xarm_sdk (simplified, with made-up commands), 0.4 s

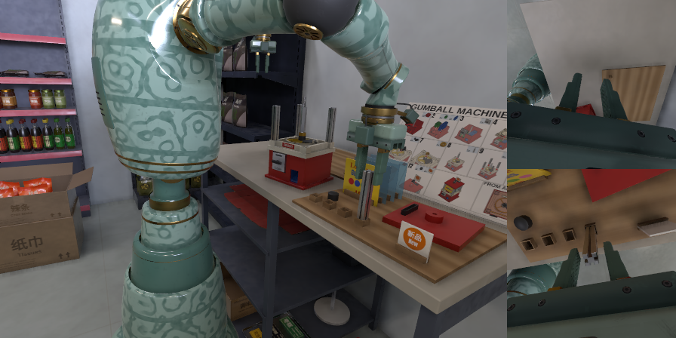R 343 -454 945, 0 0 -100, 5 -100 0, 36. L 507 339 1187, 0 0 -100, 95 -30 0, 30. Base. Camera -174 -877 1143, 45 84 -29, 88 -47 3
right.set_servo_cartesian([343.3, -454.1, 945.1, -179.8, 0.0, 2.6])
right.set_gripper_position(280)
left.set_servo_cartesian([507.3, 339.3, 1186.7, -179.9, 0.0, 72.7])
left.set_gripper_position(231)
base.move(0.0, 0.0, 0.0)

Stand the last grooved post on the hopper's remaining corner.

right.set_servo_cartesian([343.0, -453.9, 946.3, -179.8, 0.1, 3.1])
right.set_gripper_position(2)
left.set_servo_cartesian([507.3, 339.3, 1186.6, -179.9, 0.0, 72.6])
base.move(0.1, 0.0, 0.0)
